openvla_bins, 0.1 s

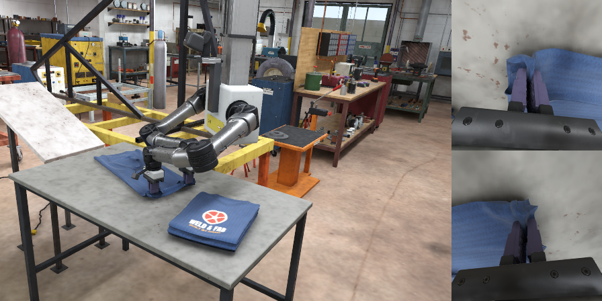R -183 144 1754, -7 94 33, 65 29 -70, 7. L -327 176 1632, -7 94 33, -65 -29 70, 6. Base. Camera 762, 7 -94 -32

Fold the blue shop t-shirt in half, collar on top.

126 121 129 128 128 128 12 126 122 129 128 128 128 4 128 128 128
